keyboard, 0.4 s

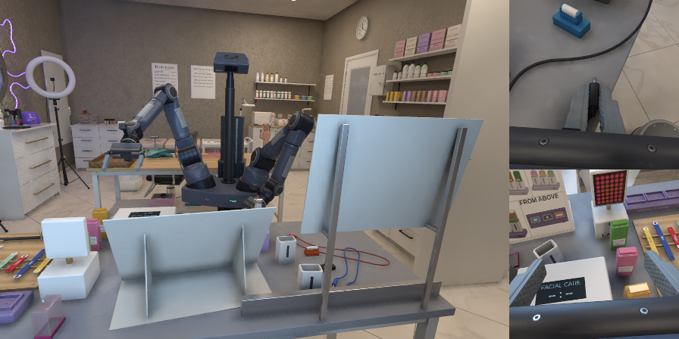R -493 273 1028, 11 52 -84, -99 0 -13, 110. L -43 529 1142, -67 61 -42, -53 0 85, 11. Base. Camera 545, 1 25 97, 100 -4 0

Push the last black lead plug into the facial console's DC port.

L> d1 r10 x11
